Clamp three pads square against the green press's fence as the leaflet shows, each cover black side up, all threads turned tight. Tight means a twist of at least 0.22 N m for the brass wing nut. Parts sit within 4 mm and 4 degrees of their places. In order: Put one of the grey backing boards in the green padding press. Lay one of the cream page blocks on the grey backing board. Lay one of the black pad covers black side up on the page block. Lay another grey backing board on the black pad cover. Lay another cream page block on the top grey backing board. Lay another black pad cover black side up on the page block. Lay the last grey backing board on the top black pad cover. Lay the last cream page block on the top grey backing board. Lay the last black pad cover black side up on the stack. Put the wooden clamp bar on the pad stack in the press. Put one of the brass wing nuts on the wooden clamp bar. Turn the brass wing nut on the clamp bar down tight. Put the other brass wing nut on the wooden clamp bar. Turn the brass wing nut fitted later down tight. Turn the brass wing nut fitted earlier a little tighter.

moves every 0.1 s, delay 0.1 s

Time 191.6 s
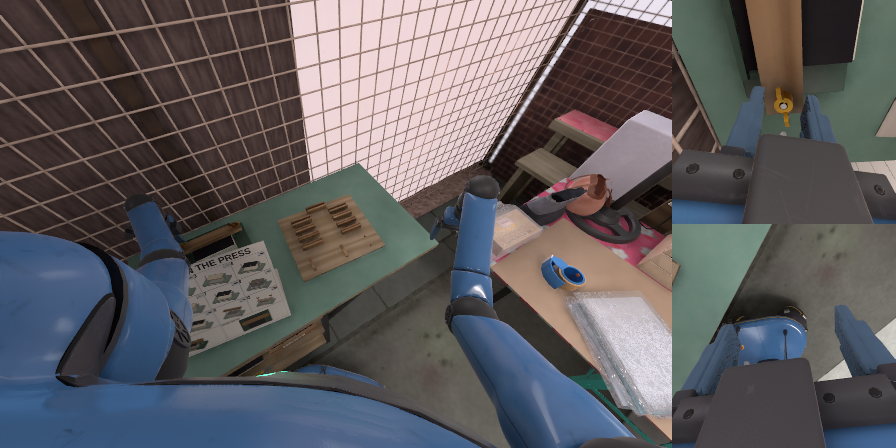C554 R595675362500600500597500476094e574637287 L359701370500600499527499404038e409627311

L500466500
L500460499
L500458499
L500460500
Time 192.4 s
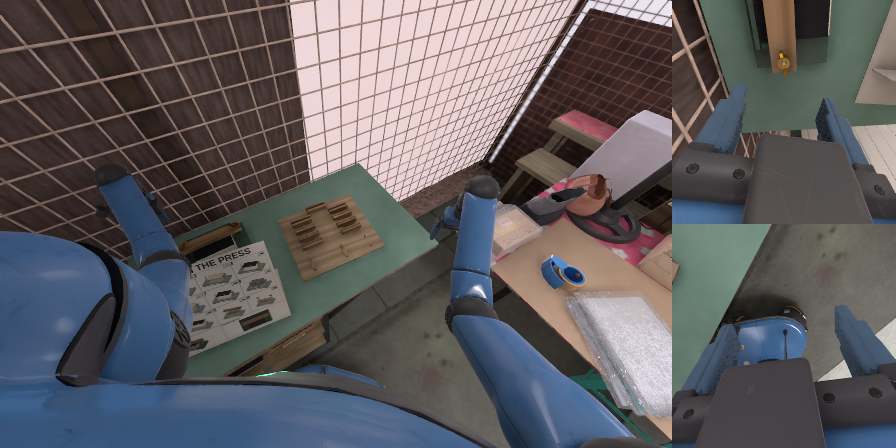C554 R595675362500600500597500476094e573637287 L358672370500600499527499404070e409627311

hold
hold
hold
hold
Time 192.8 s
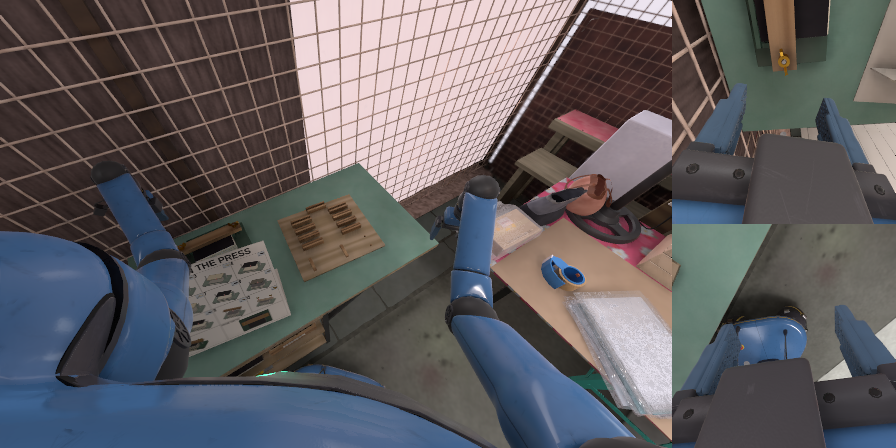C554 R595675362500600500597500476094e574637287 L358671371500600499527499404070e409627311

hold
hold
hold
hold
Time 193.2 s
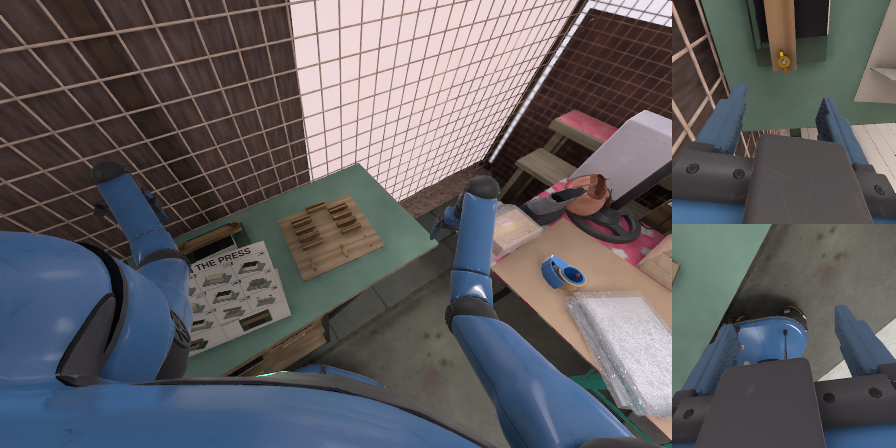C554 R595675362500600500597500476094e574637287 L358671371500600499527499404070e409627311

done
